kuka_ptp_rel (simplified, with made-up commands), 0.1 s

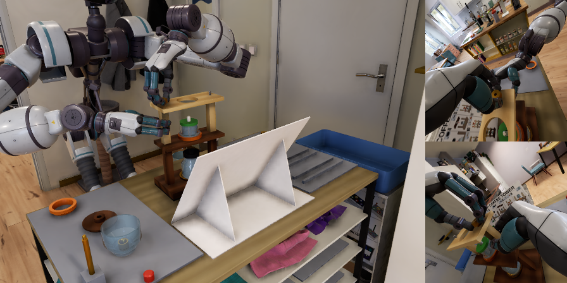R joints 61 57 -45 125 45 -24 101, 670 -55 246, 10 96 -25, 99 -10 0, 18, tips 21 39 153, 28 77 154, 6 77 154. L joints 103 31 -59 106 84 -80 2, 671 -46 326, 0 0 -100, -36 93 0, 19, tips 23 -38 152, 34 -77 154, 8 -78 153. Torso joints 449. Base. Camera 1548 -568 588, -72 58 -38, 64 77 -3

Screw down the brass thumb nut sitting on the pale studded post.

R: GRIP(2.7)
L: PTP_REL {A1 -0.16, A2 -0.43, A3 0.36, A4 -1.01, A5 1.83, A6 -0.52, A7 -3.91}
L: GRIP(4.3)
L: SET_thumb({thumb_x 0.0, thumb_y 1.5, thumb_z 0.5})
L: SET_index({index_x 0.1, index_y -1.0, index_z 0.4})
